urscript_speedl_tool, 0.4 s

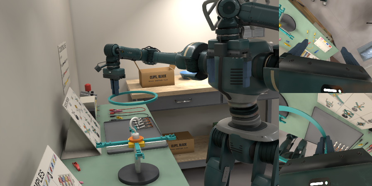R -144 359 1554, 0 100 2, -74 -2 67, 8. L 248 204 936, 0 100 0, 63 0 -77, 110. Base. Camera 1476, -2 23 97, 100 7 0

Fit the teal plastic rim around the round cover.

speedl(in_tool([0.194, -0.199, -0.038, 0.00, 0.02, 0.00]), a=5) # right
rq_move(255) # right
speedl(in_tool([0.000, 0.000, 0.000, 0.00, 0.00, 0.00]), a=5) # left
rq_move(0) # left
set_base([0.000, 0.000, 0.000])
